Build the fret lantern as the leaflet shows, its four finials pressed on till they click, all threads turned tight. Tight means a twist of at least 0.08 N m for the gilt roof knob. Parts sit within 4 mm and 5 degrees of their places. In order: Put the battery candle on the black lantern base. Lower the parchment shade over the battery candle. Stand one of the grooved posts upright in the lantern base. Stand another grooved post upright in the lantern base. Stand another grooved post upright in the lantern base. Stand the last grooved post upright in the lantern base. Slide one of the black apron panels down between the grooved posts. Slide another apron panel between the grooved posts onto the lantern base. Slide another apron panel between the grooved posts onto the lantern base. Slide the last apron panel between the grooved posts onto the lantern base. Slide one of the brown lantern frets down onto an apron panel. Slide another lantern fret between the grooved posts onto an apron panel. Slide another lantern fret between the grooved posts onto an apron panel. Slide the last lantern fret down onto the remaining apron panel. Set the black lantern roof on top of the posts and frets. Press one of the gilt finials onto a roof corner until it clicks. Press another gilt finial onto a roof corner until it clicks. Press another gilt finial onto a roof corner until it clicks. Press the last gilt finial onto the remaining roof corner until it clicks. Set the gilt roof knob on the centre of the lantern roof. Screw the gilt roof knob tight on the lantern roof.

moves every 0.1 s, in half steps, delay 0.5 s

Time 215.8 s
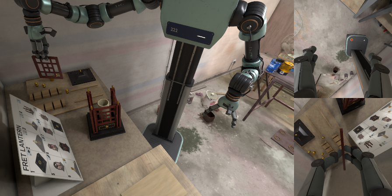C542 R394611423500600495504495400001t500491645i512509647m488509647e437579485 L616656389500600500408500538126t500575645i512426647m488426647e662615450

B494551491
B495544492
B496535494
B497526496
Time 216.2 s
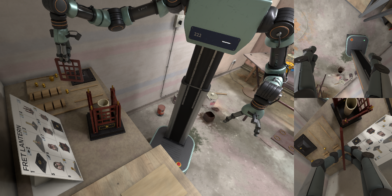C542 R421610421500600495500495400001t500491645i512509647m488509647e465579481 L642656379500600500409500541126t500575645i512426647m488426647e689615439

B498517497
hold
hold
hold
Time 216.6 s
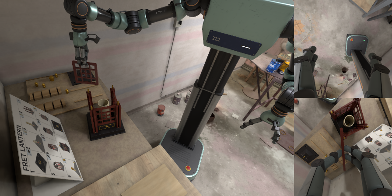C542 R440610419499600495498495400001t500491645i512509647m488509646e488579478 L660656371500600500410500544126t500575645i512426647m488426647e710615429

R507502508502486499500 B500501500
R524498509503470501500
R539498512504458502500
R542504513505452501500
